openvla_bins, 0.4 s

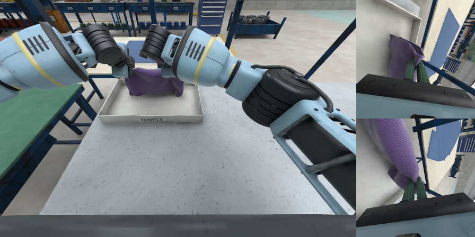R -12 -214 523, 20 -8 98, 0 -100 -9, 8. L -213 -215 527, -5 -8 100, 0 -100 -8, 9. Base. Head 0 50. Camera 416, 0 -64 -77

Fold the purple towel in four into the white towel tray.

129 149 130 126 128 128 13 128 150 130 124 128 128 11 128 128 128 128 128
